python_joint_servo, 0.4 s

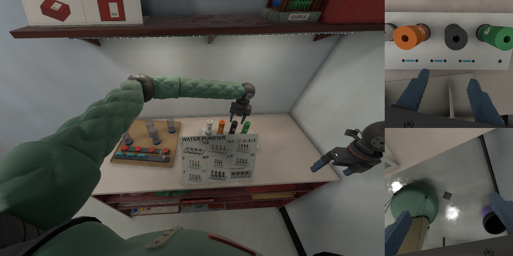R joints 102 99 -112 138 -100 84 -140, 438 -499 317, 0 0 -100, 0 -100 0, 110. L joints 81 8 -96 83 81 -81 66, 771 -194 226, 0 0 -100, -17 -98 0, 55. Torso joints 861. Base. Head 7 47. Camera 141 2 819, 67 8 -74, 12 -99 -1
right.servo_j([1.772, 1.728, -1.955, 2.408, -1.738, 1.468, -2.447])
right.gripper.move(0.110)
left.servo_j([1.411, 0.138, -1.679, 1.440, 1.419, -1.412, 1.148])
left.gripper.move(0.055)
torso.move(0.861)
base.move(0.000, 0.000, 0.000)
head.move(0.119, 0.821)

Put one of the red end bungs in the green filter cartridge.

right.servo_j([1.772, 1.730, -1.954, 2.406, -1.736, 1.469, -2.451])
left.servo_j([1.414, 0.325, -1.697, 1.687, 1.394, -1.414, 1.356])
torso.move(0.860)
